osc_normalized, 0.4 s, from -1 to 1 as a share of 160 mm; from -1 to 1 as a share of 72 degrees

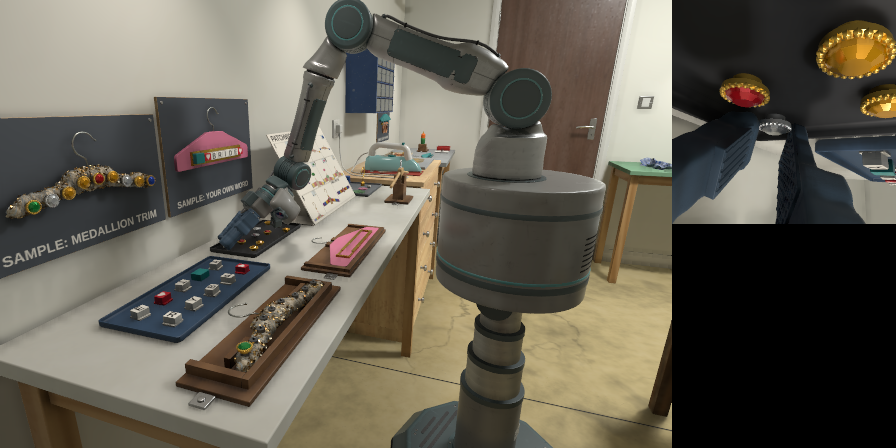R 537 443 25, 16 77 -62, -94 31 14, 19. Base. Camera -269 975 350, 62 -73 -29, -76 -65 0

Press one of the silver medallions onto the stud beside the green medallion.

[-0.122, 0.067, 0.201, -0.001, 0.001, 0.010, 1.00, 0.000, 0.000, 0.000]
